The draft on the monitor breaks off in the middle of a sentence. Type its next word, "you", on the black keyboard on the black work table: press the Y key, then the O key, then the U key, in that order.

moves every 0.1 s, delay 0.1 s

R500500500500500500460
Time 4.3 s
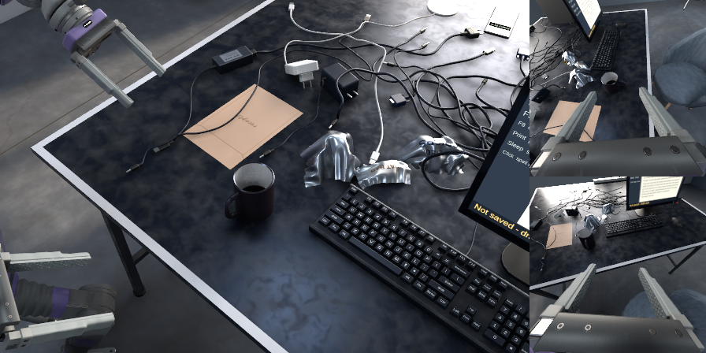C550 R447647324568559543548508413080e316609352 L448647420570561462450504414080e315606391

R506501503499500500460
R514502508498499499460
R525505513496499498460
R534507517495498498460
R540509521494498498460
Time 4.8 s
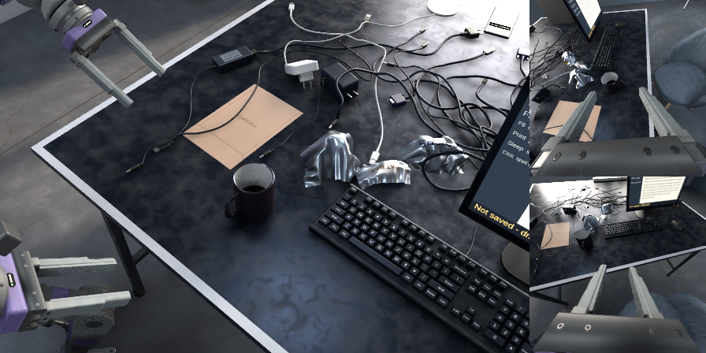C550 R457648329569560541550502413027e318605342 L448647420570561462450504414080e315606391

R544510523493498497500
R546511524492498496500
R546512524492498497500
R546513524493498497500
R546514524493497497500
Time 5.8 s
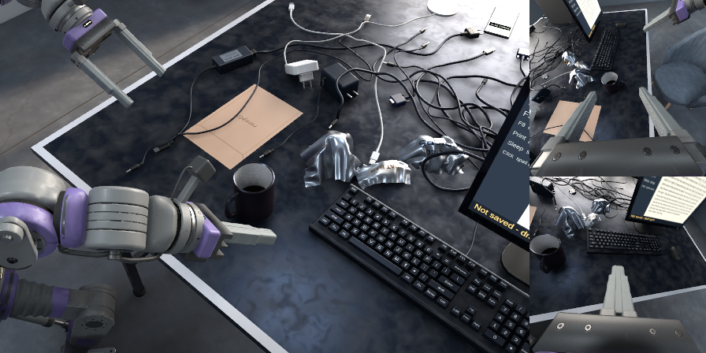C550 R506663355572562530556474421000e360601325 L448647420570561462450504414080e315606391

R544518523493497497500
R544519523493498497500
R544520523493498496500
R543521523492497496500
R543521522492497497500
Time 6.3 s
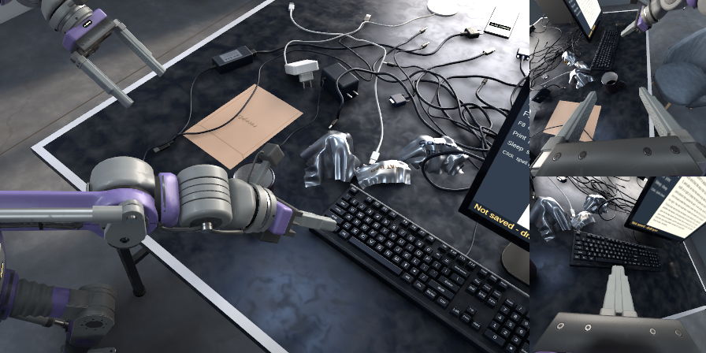C550 R530674368574562525558460429000e385610331 L448647420570561462450504414080e315606391

R543522522493498497500
R542523522493498497500
R540524521493498497500
R537524519494498497500
R531522516494498497500
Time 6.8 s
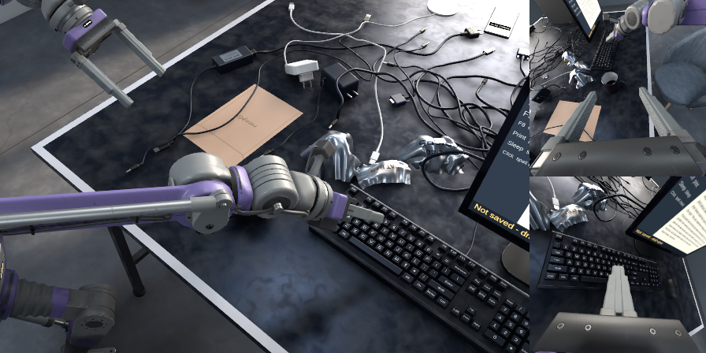C550 R553686379577561521558448437000e406628339 L448647420570561462450504414080e315606391

R525519513495498498500
R518514510497499499500
R512511507
R507507504
R504504502
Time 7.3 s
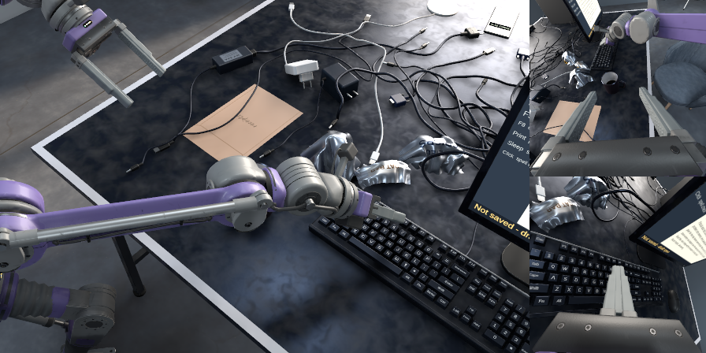C550 R561694384577561519558444441000e414640343 L448647420570561462450504414080e315606391

hold
hold
R500501500
R500508500
R500517500
R499522500
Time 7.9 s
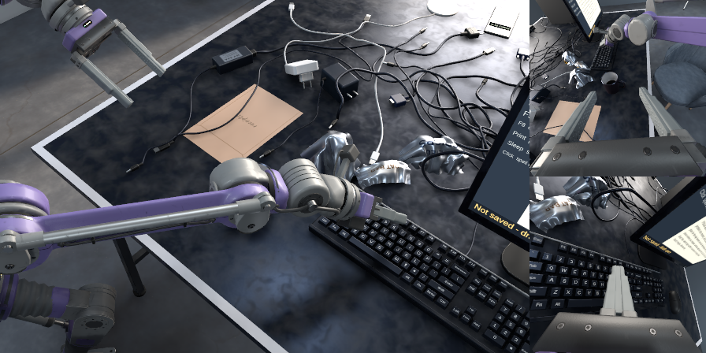C550 R562696384577560519558444441000e415642343 L448647420570561462450504414080e315606391

R499524500
R500522500
R500519500
R500512500
hold
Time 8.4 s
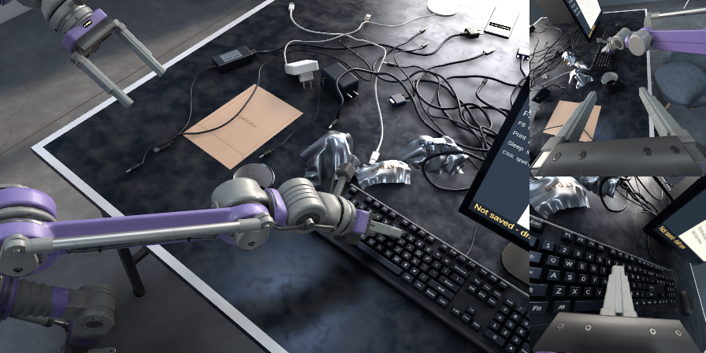C550 R562707384578560519558444441000e417645343 L448647420570561462450504414080e315606391

R500495500
R501487499
R509484492499500500500
R518487484
R523494480
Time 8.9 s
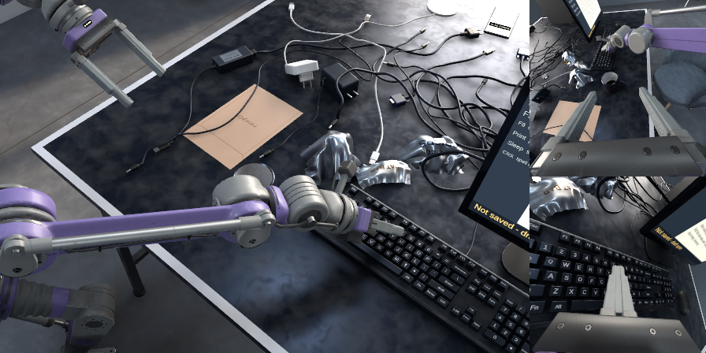C550 R563703383578560518558443441000e417645343 L448647420570561462450504414080e315606391

R522500480
R515505487
R507508493
R503512498
R501515499
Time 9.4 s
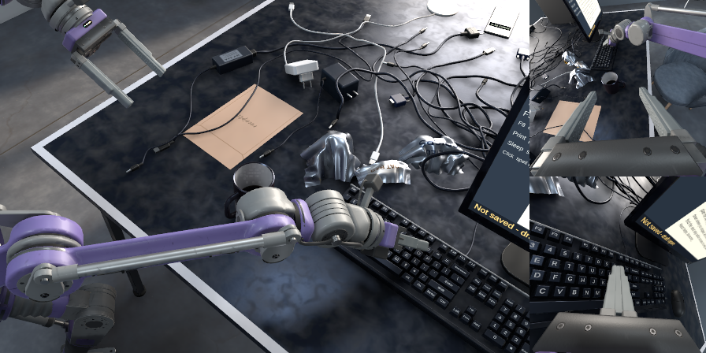C550 R572704375578560518558443441000e423657341 L448647420570561462450504414080e315606391

R500512500
R500504500
R500495500
R498487502
R489485510
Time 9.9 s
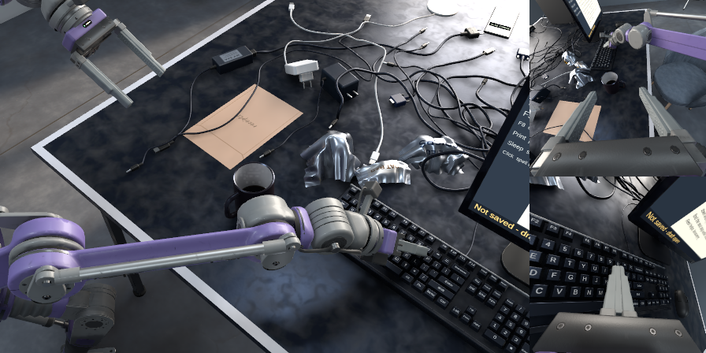C550 R573707375578560518558443441000e423657341 L448647420570561462450504414080e315606391

R480489518
R482498516
R490507509
R496514504
R499516501
